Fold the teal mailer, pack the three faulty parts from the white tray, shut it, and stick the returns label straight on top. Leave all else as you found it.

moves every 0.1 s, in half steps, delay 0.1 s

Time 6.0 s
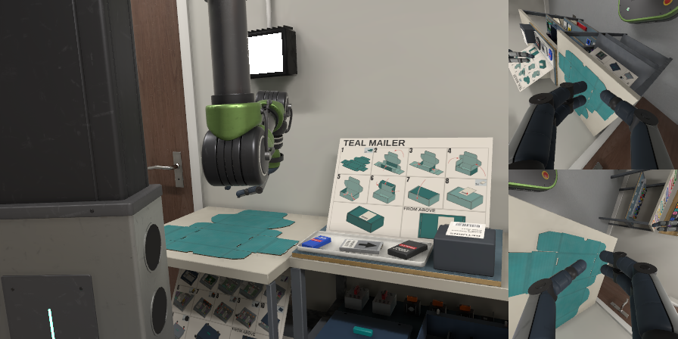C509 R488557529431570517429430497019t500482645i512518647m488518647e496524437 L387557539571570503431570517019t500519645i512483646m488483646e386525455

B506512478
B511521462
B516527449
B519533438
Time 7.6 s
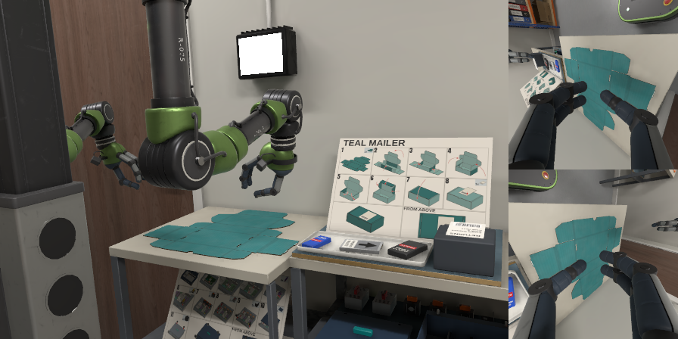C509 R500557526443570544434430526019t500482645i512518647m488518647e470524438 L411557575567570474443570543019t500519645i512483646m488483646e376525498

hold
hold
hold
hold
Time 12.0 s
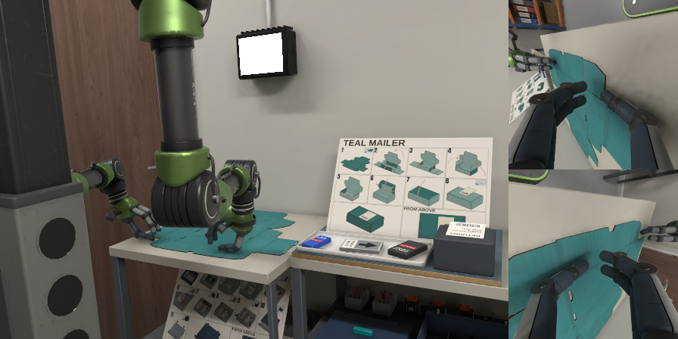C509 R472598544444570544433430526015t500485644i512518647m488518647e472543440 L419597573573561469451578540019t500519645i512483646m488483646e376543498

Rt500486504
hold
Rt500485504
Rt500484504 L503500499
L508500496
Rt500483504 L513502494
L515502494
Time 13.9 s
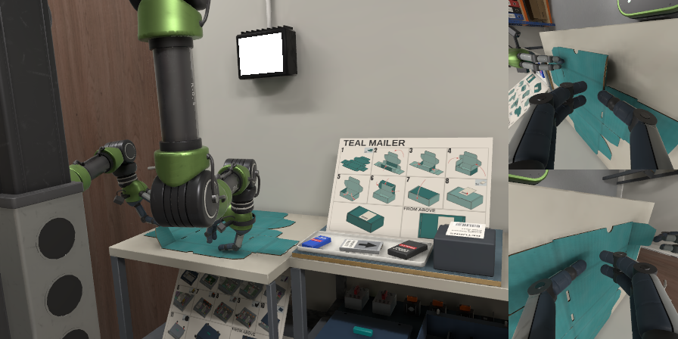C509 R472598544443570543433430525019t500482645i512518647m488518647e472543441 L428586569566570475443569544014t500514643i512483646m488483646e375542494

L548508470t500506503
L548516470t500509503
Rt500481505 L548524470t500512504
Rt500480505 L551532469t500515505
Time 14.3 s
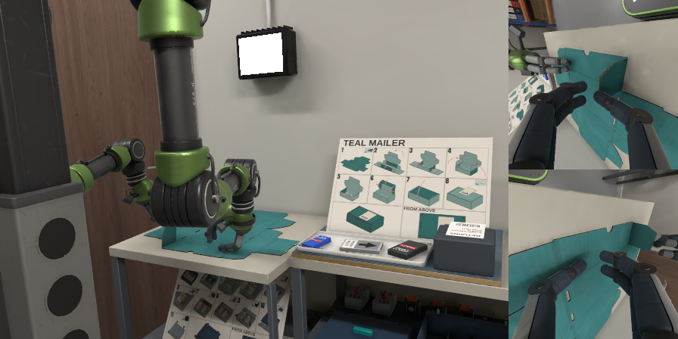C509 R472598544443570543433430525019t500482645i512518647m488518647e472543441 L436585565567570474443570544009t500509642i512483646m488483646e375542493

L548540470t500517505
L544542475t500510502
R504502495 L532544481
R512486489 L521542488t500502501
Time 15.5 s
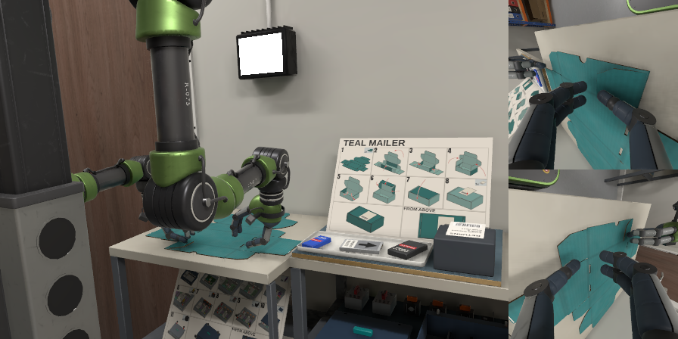C509 R493590532443570543434430525026t500475647i512518647m488518647e470542438 L447597558567570474443570543015t500515644i512483646m488483646e374542493

R516498491 Lt500514504
Rt500501500 Lt500514504
Lt500515504
Lt500516504
hold
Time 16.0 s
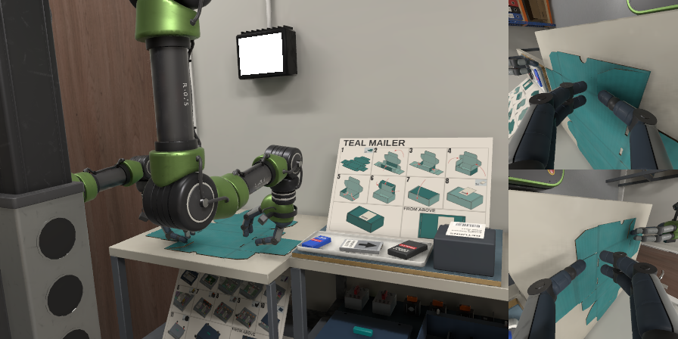C509 R498590529443570543434430526020t500481645i512518647m488518647e470542438 L447597558567570474443570543015t500515644i512483646m488483646e374542493

Lt500517504
R501500503
Lt500518505
Lt500519505
hold
Lt500519504
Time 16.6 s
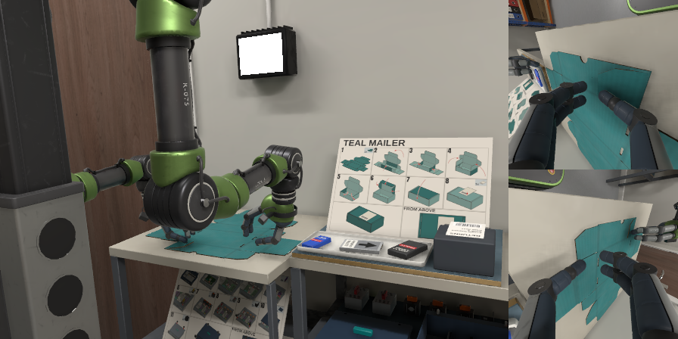C509 R499590529443570543434430526020t500481645i512518647m488518647e470542439 L447596558567570474443570543017t500517645i512483646m488483646e374542493

Lt500520504
R499502502
R499518504505500510500 Lt500521504
R496536505512498521500
R494546504510498520500 Lt500522504
R492544506507498511500 Lt500522505
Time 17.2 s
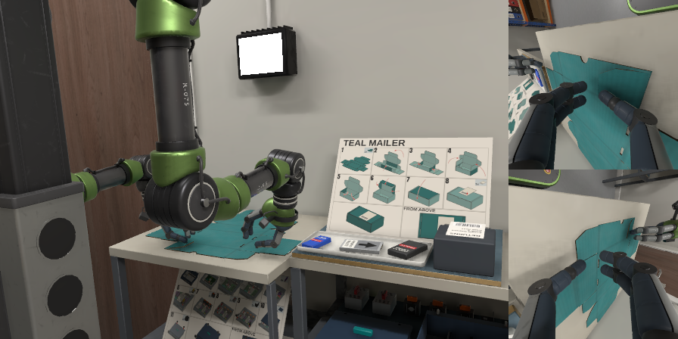C509 R498592530439565545437426523020t500481645i512518647m488518647e470542439 L447596558567570474443570543017t500517645i512483646m488483646e374542493

R489530507
R485516508 Lt500523504
R485504508 Lt500523504
R485502508
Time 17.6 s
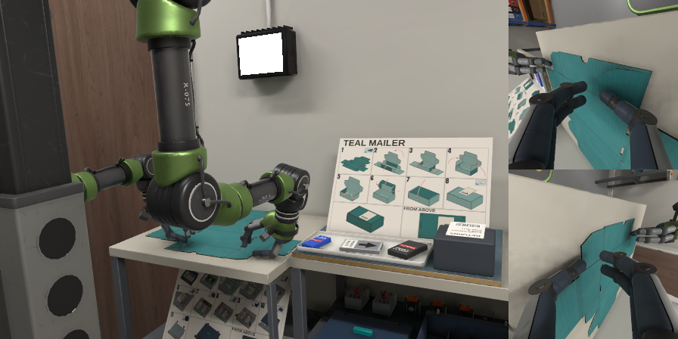C509 R496598531435561546441422520019t500482645i512518647m488518647e471542440 L447596558567570474443570543017t500517645i512483646m488483646e374542493

R487494506 Lt500523504
R487484506 Lt500523504
R487474506 Lt500523504
R487466508
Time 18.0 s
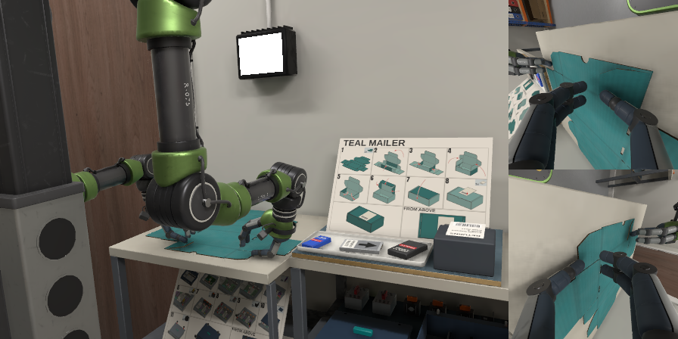C509 R495597531436562546440422521023t500478646i512518647m488518647e471543440 L447596558567570474443570544018t500518645i512483646m488483646e374542493

R482464511497500497500t500506499 Lt500524504
R476464515495502490500t500507499
R466466520492502487500t500508499
R461470523494502487500t500509499 Lt500524504
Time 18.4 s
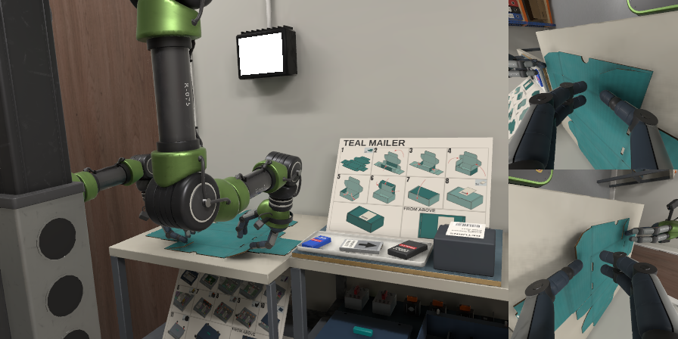C509 R494591532438565545438425523024t500477646i512518647m488518647e470542439 L447596558567570474443570544018t500518645i512483646m488483646e374542493

R453476526496500492500t500507499
R451484528499500497500
R451494526t500498501 Lt500524504
R452502524t500494503
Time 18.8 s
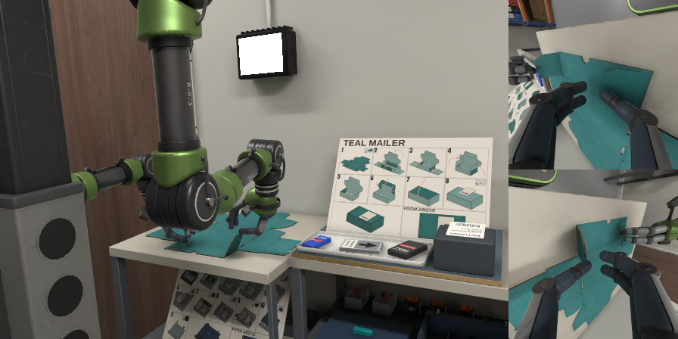C509 R488585536443570543433430525011t500490643i512518647m488518647e471542439 L447596558567570474443570544018t500518645i512483646m488483646e374542493

R451512526t500491504
R449518525t500488504 Lt500525504
R449526525t500485505
R449532525t500482505
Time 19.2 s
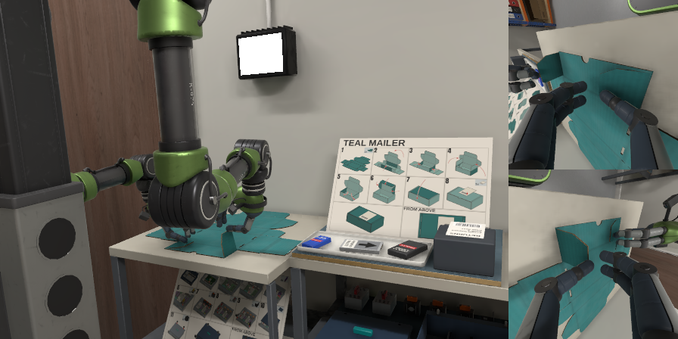C509 R479586541443570544433430525008t500492642i512518647m488518647e472543440 L447596558567570474444570543018t500518645i512483646m488483646e374542493

R455536527
R461542523t500494501 L499512497502498501500
R471540518 L497504497513496500500t500526504
R482532511501500498500t500499500 L494494498528492499500
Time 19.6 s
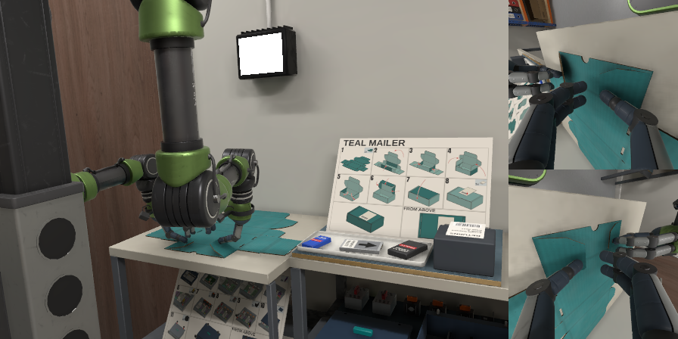C509 R471592545443570543433430526025t500475647i512518647m488518647e472543441 L447596558567570474443570543018t500518645i512483646m488483646e374542492

R495512503506504489500t500501500 L492486499538488500500
R500498494514508477500t500499501 L490480499542488499500
R503486491521512469500 L487478500543488498500t500515501
R506478487525512464500 L485478499543488498500t500507500
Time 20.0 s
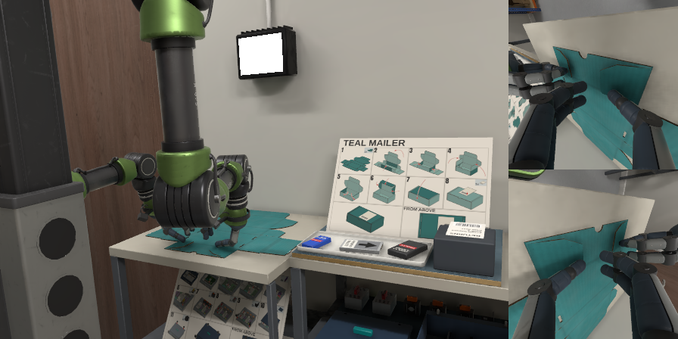C509 R469595546448572547430433525020t500480646i512518647m488518647e472543439 L447593558568573493440560553034t500534649i512483646m488483646e367541484

R509474486525512464500t500499500 L483478501543486498500t500497500
R512476483525512464500t500500499 L482482502543486498500t500491499
R514480484524512466500t500501499 L477486505545488498500t500486498
R516486482526512467500 L475492506545488498500t500484497
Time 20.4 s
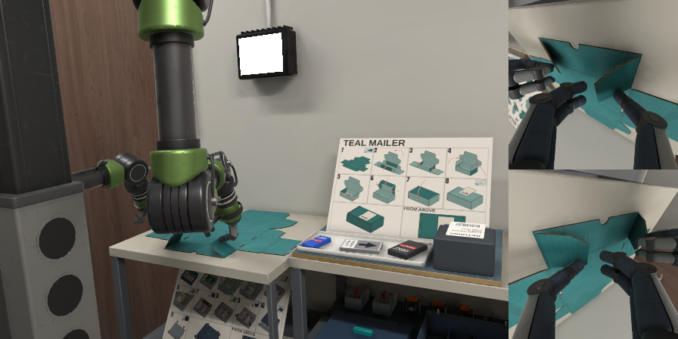C509 R471591544469573560418447522022t500478646i512518647m488518647e472542428 L444590559568571517436546562037t500537649i512483646m488483646e357539477

R518490483527512465500t500502500 L472498508543488498500t500487497
R521494482525514464500 L474502508543488498500t500491498
R521498482525514464500t500502500 L473508510543488498500
R523502482525512464500 L475510511541488497500
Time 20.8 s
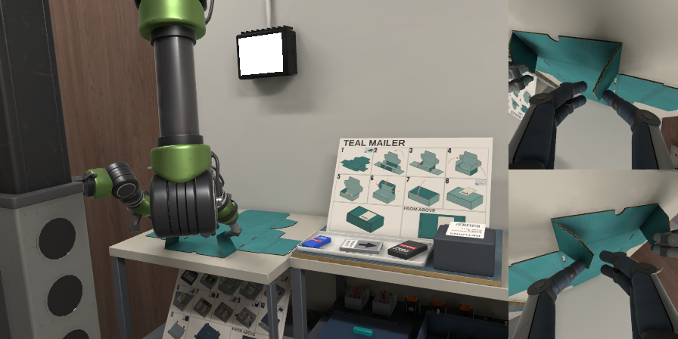C509 R475589542489567573410463521020t500480646i512518647m488518647e475540419 L439589561567563541432529567021t500521646i512483646m488483646e348535473

R523506482525512464500 L481518513530492498500
R524510485523512468500 L489524515t500497500i500502500m500502500
R522518491517508476500 L494522511t500495500i500504500m500504500
R520526498
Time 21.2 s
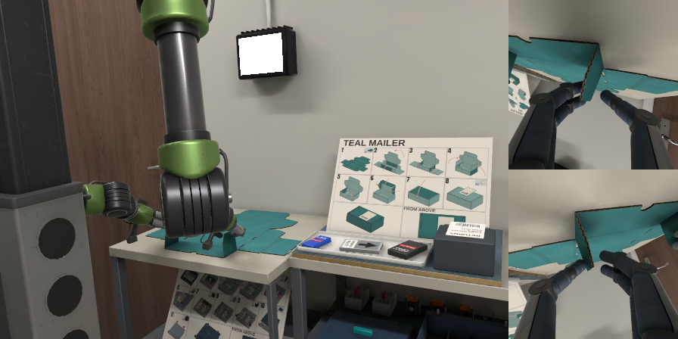C509 R480590539509556582405480524019t500481646i512518647m488518647e480538415 L436591564565552555429516568019t500519645i512483646m488483646e344534474

R513522500 L499504502t500495500i500504500m500504500
R506512500 Lt500495500i500504500m500504500
Lt500495500i500504500m500504500
Rt500504500i500497500m500497500 Lt500495500i500504500m500504500
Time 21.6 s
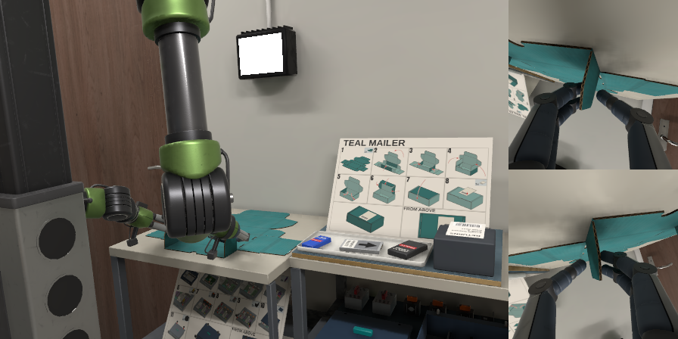C509 R483593539513552584404484525019t500481646i512518647m488518647e480538416 L435593565565552556429516568008t500513645i512488646m488487646e345535474

Rt500505500i500495500m500495500 Lt500495500i500504500m500504500
Rt500505500i500495500m500495500 Lt500495500i500505500m500504500
Rt500505500i500495500m500495500 Lt500501500i500499500m500502500
Rt500505500i500495500m500495500 Lt500491495i500507497m500506497
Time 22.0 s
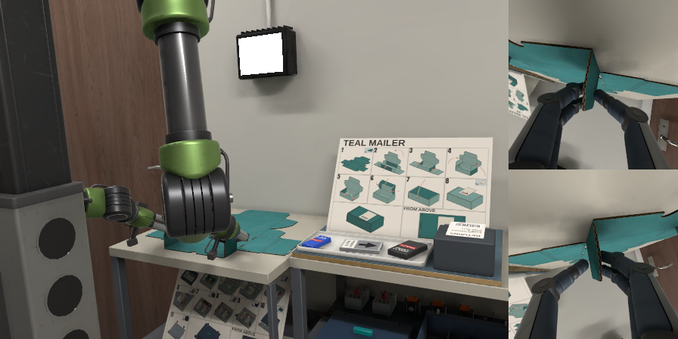C509 R483593538513552584404484525011t500485646i512514647m488514647e480538416 L435593565565552556429516568001t500508646i512490647m488491647e345535474

Rt500505500i500495500m500495500 Lt500482489i500514493m500513493
Rt500506500i500495500m500495500 Lt500475485i500520490m500519490
Rt500505500i500495500m500495500
Rt500504498i500496499m500497499
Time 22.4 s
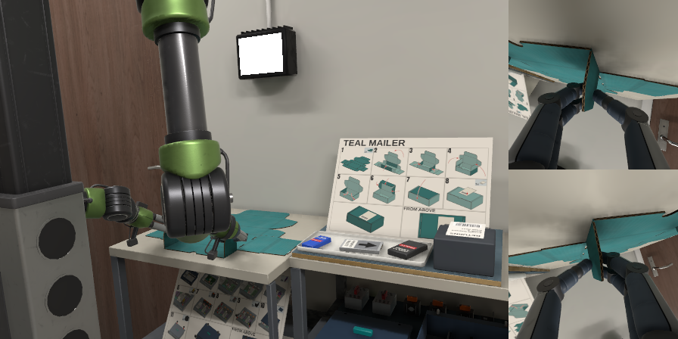C509 R483593539513552584404484525001t500491646i512509647m488509647e480538416 L435593565565552556429516568000t500506644i512491646m488492646e345535474

Rt500513492i500489494m500489494 Lt500478487
Rt500522486i500482490m500482490
R500500500t500524485i500481489m500481490
Ri500481490
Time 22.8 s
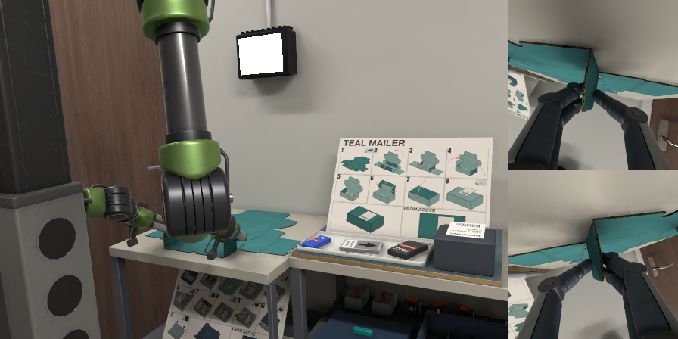C509 R483593538513552584404484525000t500493645i512508646m488507646e480538416 L435593565565552556429516568000t500506644i512491646m488492646e345535474

hold
Rt500522487
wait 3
R503496505487500506500 L502496507487498506500
R506492513474500514500 L506492513474498514500
R509488518466500520500 L509488518466500518500
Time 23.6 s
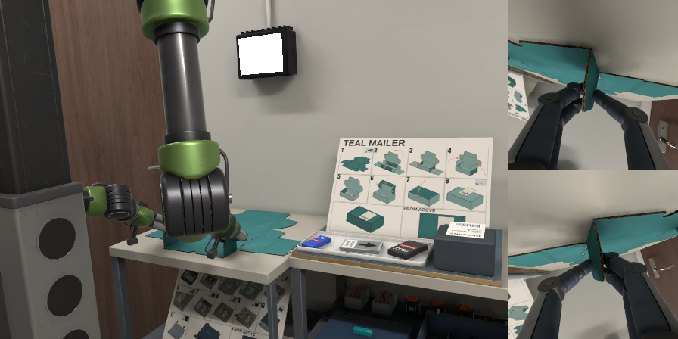C509 R483593539513556582405483526000t500493644i512508646m488507646e479539416 L435593566563556554428517567000t500506644i512491646m488492646e346535474

R511490518463500521500 L511490516464500520500
R511492518464500520500 L511492518463500521500t500479488i500520490
R511492518464498520500 L513492519461500521500
R511494518463498521500 L511494518461502521500
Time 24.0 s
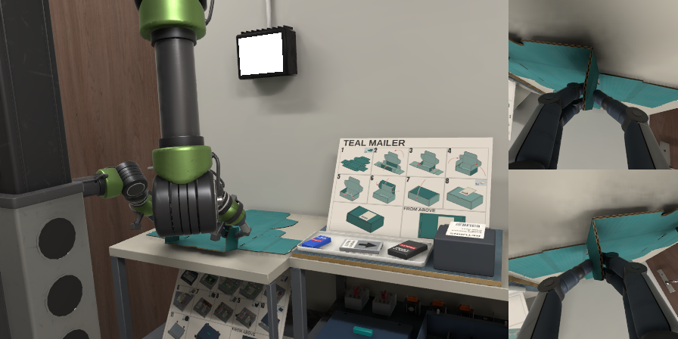C509 R485592542504574568407478530000t500493644i512508646m488507646e475540423 L437592569555573540425522562000t500506644i512492646m488492646e354538477

R510494520463500521500 L511496518461502521500
R510496520461500521500 L511498518463500521500
R510498520461500521500i500480489 L511498518463500521500
R510500520461500521500 L511500518461500521500
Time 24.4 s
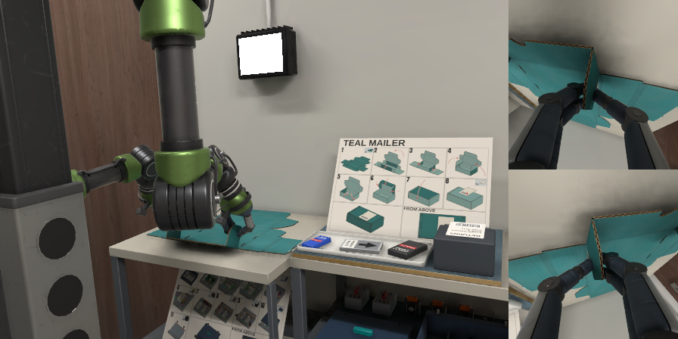C509 R487592545494587549411473536000t500493644i512507646m488507646e473542436 L439591572545587521422526557000t500506644i512492646m488493645e366542486

R511502518463500521500 L511502518461500521500
R511502518464500520500 L511502518461500521500
R509502518464500520500 L511504518463500521500
R509504518462500519500 L511504516464500520500
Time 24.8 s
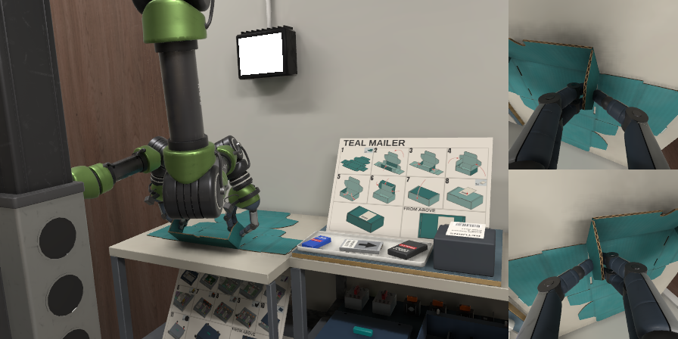C509 R488592548482594528414471542000t500493644i512507646m488507646e474542452 L441592575533594500419529550000t500506644i512492646m488493645e379542499

R509506518463500521500 L509506516464500520500
R509508516468498519500 L509508516466500518500
R509508516475498517500 L508510515469500517500
R506510513482498511500 L506512513
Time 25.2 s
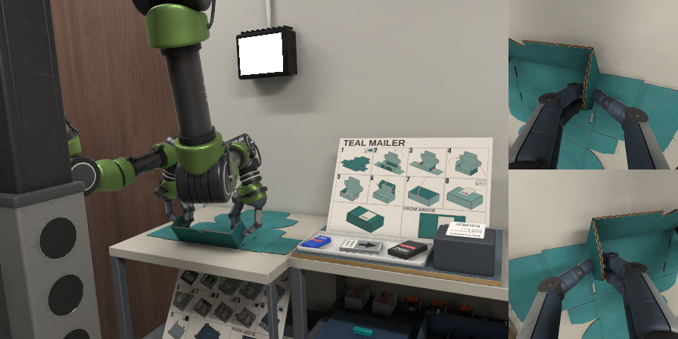C509 R490594551470595508417470548000t500493644i512507646m488507646e477539468 L442593578522595479415529544000t500506644i512492646m488492646e390540513

R505512510488500504500 L505512510492500506500
R503510505 L503510505
R500506500501502498500t500516492i500484493m500485493 L500506500503500499500t500484492i500516492m500514493
R496498492513502494500t500506498i500494498m500495498 L496498492513500494500t500494498i500506498m500505498
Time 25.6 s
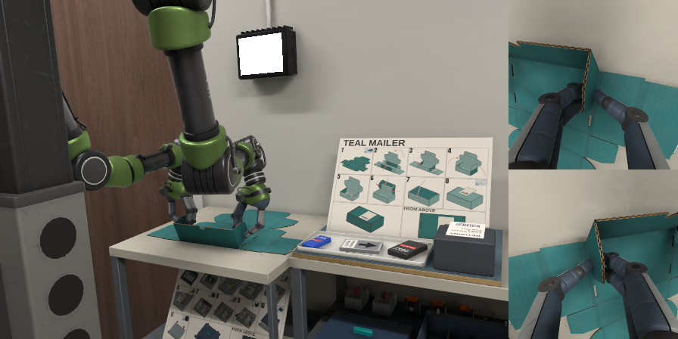C509 R491595553467594501418471550000t500494644i512508646m488507646e479536476 L443595579518594473414529542000t500506644i512492646m488492646e394538519

R491492482523502487500t500499500i500501500m500501500 L491492482523500487500t500501500i500499500m500499500
R487486475532500481500t500498500i500502500m500502500 L487486477532500481500t500502500i500498500m500498500
R486484472534500482500t500496500i500503500m500503500 L486484472534500482500t500503500i500497500m500497500
R488488479523500487500t500495500i500504500m500504500 L490488480525500487500t500504500i500497500m500497500
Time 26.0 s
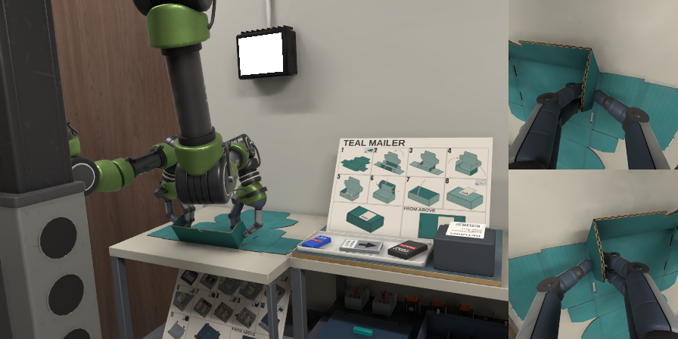C509 R490593551475596514416471546001t500491644i512510647m488510647e477539468 L442593577525596485416529546001t500508644i512489646m488490646e389540512

R497490495514500496500t500490501i500508500m500508500 L497490495511500491500t500510501i500493500m500493500
R519480532511498510500t500492501 L518478529499502485500i500494500
R543466561516496522500 L533464564490504473500
R573462567520496528500i500502500 L526460593486504466500
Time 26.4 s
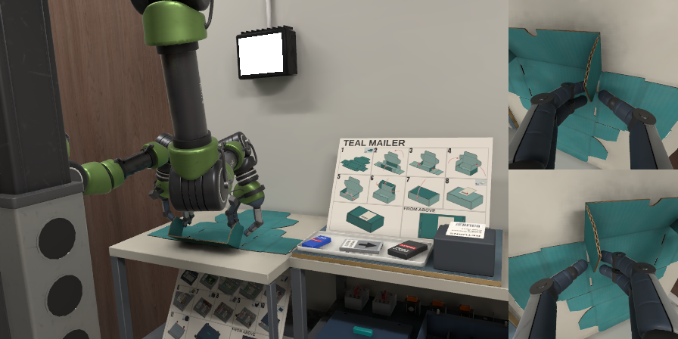C509 R490590552474594524416466543017t500482645i512517646m488517647e475541461 L443590578534594491419534548016t500517645i512483646m488484646e385542506

R593468555523496531500 L500468606486504466500
R609478539523496531500 L477478613487504464500t500501500
R616486533523496531500 L466486613487504464500
R618500533523496531500 L465498617487504464500
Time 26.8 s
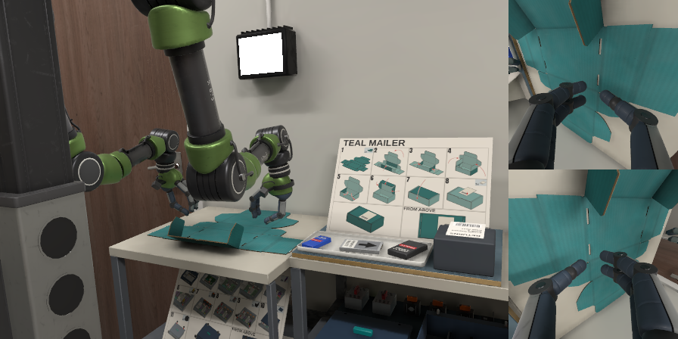C509 R507585563456583534424445534019t500481645i512518647m488518647e483538469 L444585598553583481430555546019t500519645i512482646m488483646e389539520

R611508533522496529500 L469508612486504466500
R578508524514498520500 L480508580491502476500
R539504511508500509500
hold
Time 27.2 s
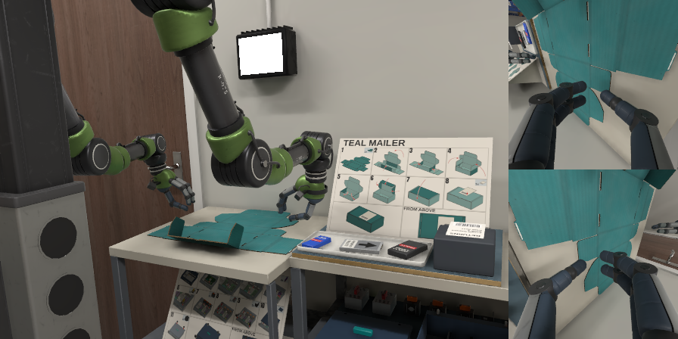C509 R524586569442570542433430526019t500481645i512518646m488518647e496533477 L439586615567570474443570543020t500519645i512482646m488483646e388532538

hold
hold
hold
hold
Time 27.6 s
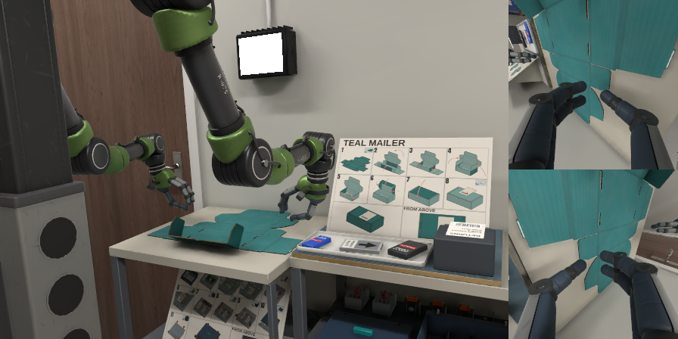C509 R524586568443570543433430525019t500481645i512518646m488518647e496533477 L439585615567570474443570543020t500519645i512482646m488483646e388532539

R499500502 L502502501
R497500501 L502502501
L501500498
hold
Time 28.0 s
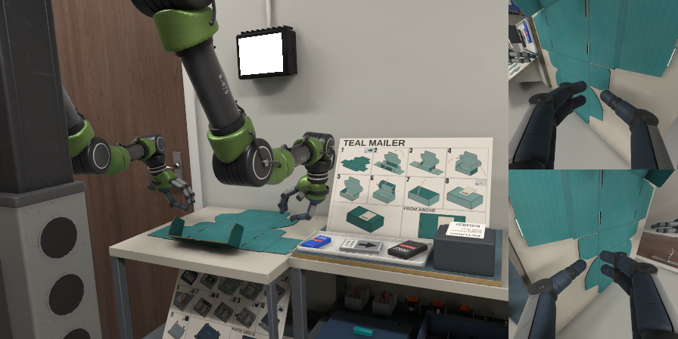C509 R525586569443570543433430526019t500481645i512518646m488518647e496533477 L440586616567570474443570543020t500519645i512482646m488483646e388532539

hold
hold
hold
R468510519 L513530498493502489500
R434520539 L526558498490502480500
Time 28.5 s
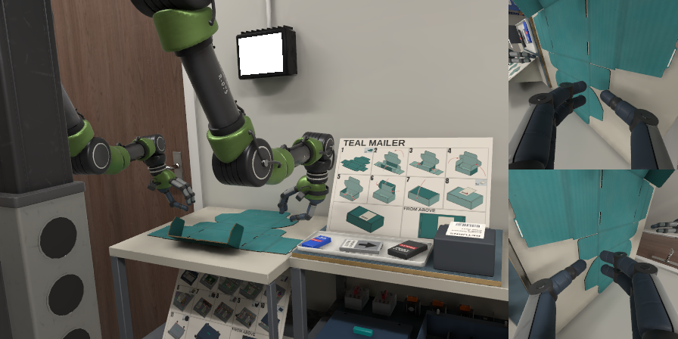C509 R524586569443570543433430525019t500481645i512518646m488518647e496533477 L440586616567570474443570543020t500519645i512482646m488483646e388532539

R409526556 L527570496489502482500
R404528560 L519558494495500490500
R407528557 L510534495
R413528551
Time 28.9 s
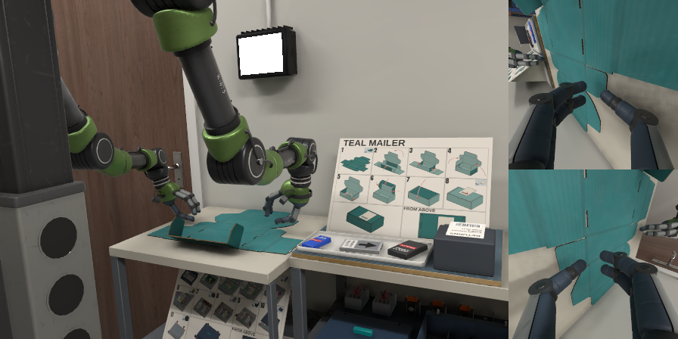C509 R511591578443570543433430525019t500481645i512518646m488518647e492532481 L444597615573561469451578539020t500519645i512482646m488483646e389529544

R440528535 L501502496
R466530518 L501500496500500500500t500502501
R487532506
R493530502 Lt500503501
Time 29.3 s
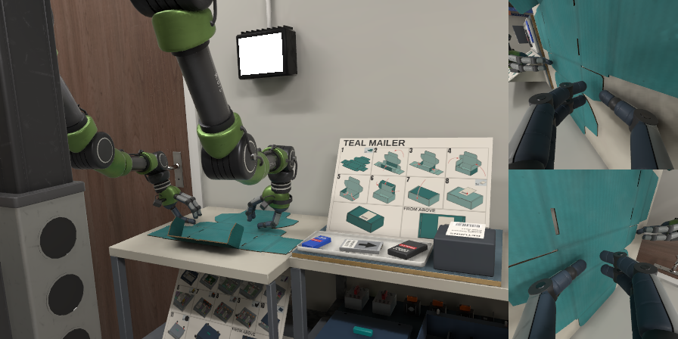C509 R499596585443570543433430525019t500481645i512518646m488518647e489530486 L445598615573561470451578539018t500517645i512482646m488483646e390528544

R496520499
Rt500495502 Lt500504501
Rt500492503
Rt500490504
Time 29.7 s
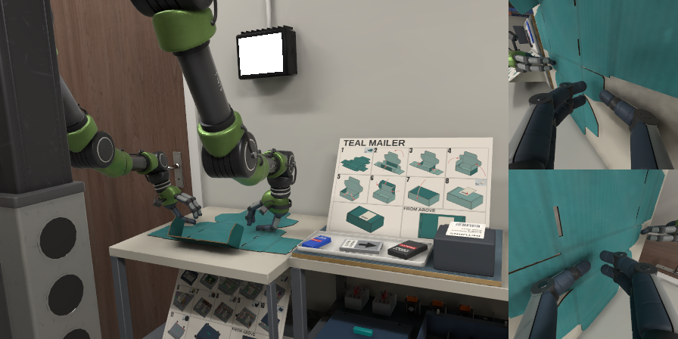C509 R499599586443570543433430525013t500488643i512518646m488518647e489530487 L445598615573561470451578539018t500518645i512482646m488483646e390528544

Rt500488504
Rt500487505 Lt500504501
Rt500485505 L504500495t500505502
Rt500484505 L508500494
Rt500483505 L513502492
Rt500482505 L515502492
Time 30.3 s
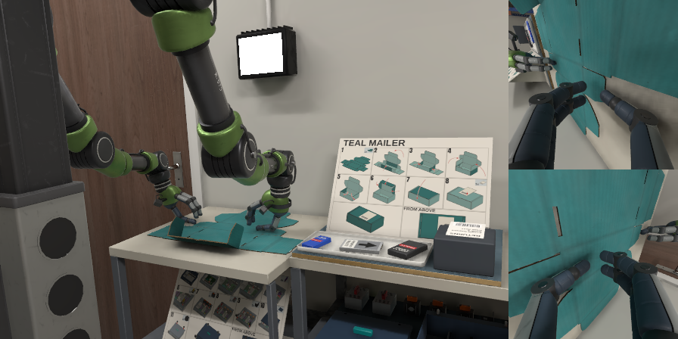C509 R499599586443570543433430525014t500487644i512518646m488518647e489530487 L445598614573561470451578539019t500519646i512482646m488483646e390528544

Rt500481505 L511494493
Rt500481505 L511484493t500504501
Rt500480505 L511474493
Rt500479505 L513466492500500500500t500499500
